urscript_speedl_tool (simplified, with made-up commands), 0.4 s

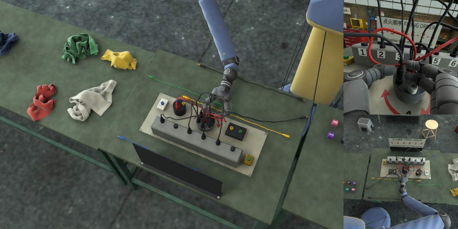R 62 1663 861, -42 14 -90, -91 -6 42, 18, tips 0 -21 159, 15 20 160, -15 19 160. Base. Camera 2623, -8 88 47, 100 9 0

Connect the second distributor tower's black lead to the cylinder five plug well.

speedl(in_tool([0.009, 0.000, -0.044, 0.00, 0.00, 0.00]), a=5)
rq_move(224)
set_thumb([0.000, 0.003, 0.000])
set_index([0.000, -0.004, 0.000])
set_middle([0.000, 0.000, 0.000])
set_base([0.000, 0.000, 0.000])
